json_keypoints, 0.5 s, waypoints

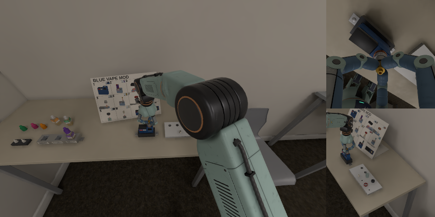R 510 267 959, 0 0 -100, 21 -98 0, 9, tips 0 -12 131, 12 3 132, -9 9 132. Camera 57 207 1498, 73 -3 -69, -4 -100 0
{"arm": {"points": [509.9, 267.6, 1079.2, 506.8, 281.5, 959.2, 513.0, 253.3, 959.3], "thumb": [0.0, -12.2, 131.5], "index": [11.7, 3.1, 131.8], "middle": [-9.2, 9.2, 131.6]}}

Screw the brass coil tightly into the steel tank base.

{"arm": {"points": [509.8, 267.7, 1079.4, 505.1, 287.8, 959.4, 514.1, 247.3, 959.4], "thumb": [0.0, -19.7, 131.9], "index": [18.9, 8.3, 131.7], "middle": [-16.6, 12.1, 131.5]}}
